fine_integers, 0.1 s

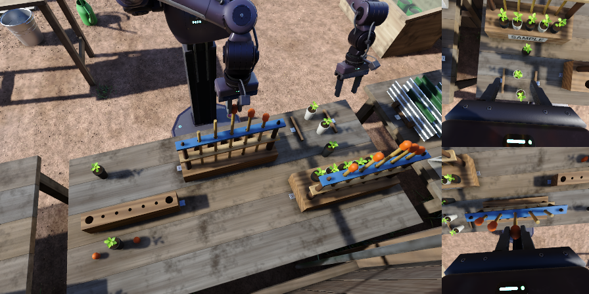R 502 -5 1159, 0 0 -100, 0 -100 0, 22. L 430 489 1011, 34 0 -94, 0 -100 0, 64. Base. Camera 943 -172 1780, -46 13 -88, 26 97 1
50217,-479,115883,-31413,41,2,2217,43018,48892,101122,-30935,-29,-5459,6396,0,0,0

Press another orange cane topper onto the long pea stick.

50163,-477,115800,-31428,20,29,3617,43000,48892,101175,-30934,-30,-5482,6396,-9,-3,0
